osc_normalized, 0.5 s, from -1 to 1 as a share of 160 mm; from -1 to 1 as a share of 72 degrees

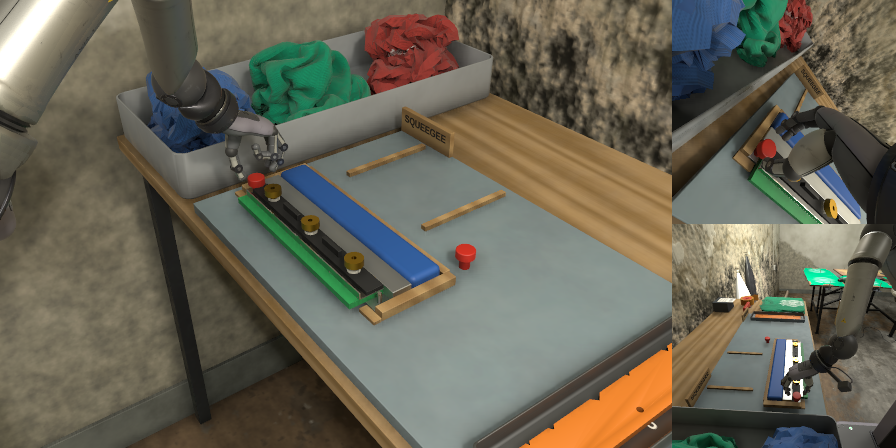R 473 71 69, 3 1 -100, 100 -1 3, 36, tips 12 14 104, 20 63 105, 5 63 105, -8 34 52. Base. Camera 85 -756 582, 44 69 -57, 83 -55 -3

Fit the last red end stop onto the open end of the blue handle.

[0.227, -0.549, 0.023, -0.001, 0.006, 0.001, 0.08, 0.000, 0.000, 0.000, 0.000, 0.000, 0.000, 0.000, 0.000, 0.000, 0.000, -0.001, 0.006, 0.000, 0.000, 0.000]
